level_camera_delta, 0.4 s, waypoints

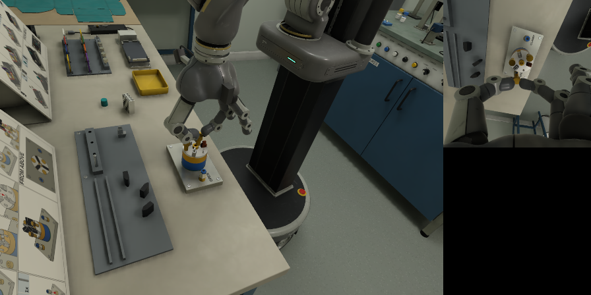R 15 388 461, 0 100 0, 80 0 60, 7, tips 0 -17 157, 30 108 169, 0 14 159, -30 107 169. Base. Camera 1357, 11 66 74, 99 -16 0

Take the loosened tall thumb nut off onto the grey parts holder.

R423509447500557499493t500504498i500489506m500493497r500490506 B500500500
